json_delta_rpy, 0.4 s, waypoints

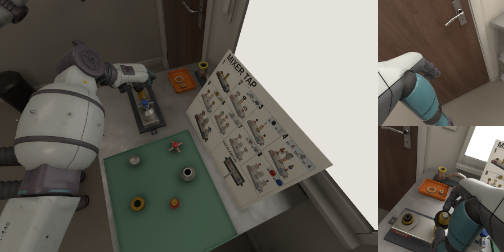R 721 -97 112, 2 31 -95, 100 -4 1, 24, tips 24 27 135, 25 90 135, 9 54 92. L 705 476 205, 0 0 -100, -100 0 0, 119, tips 22 14 152, 30 -130 154, 6 -130 154. Base. Camera 691 -611 618, 23 47 -85, 91 -41 2

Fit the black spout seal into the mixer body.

{"right": {"position": {"x": 0.9, "y": 0.6, "z": -5.8}, "rotation": {"roll": -0.3, "pitch": -7.3, "yaw": 0.0}, "grip": 0.22, "thumb": {"thumb_x": 0.2, "thumb_y": -1.5, "thumb_z": -0.7}, "index": {"index_x": 0.0, "index_y": 1.0, "index_z": 1.0}, "middle": {"middle_x": 0.0, "middle_y": 0.2, "middle_z": 0.6}}, "left": {"position": {"x": 0.1, "y": -0.1, "z": -0.1}}}
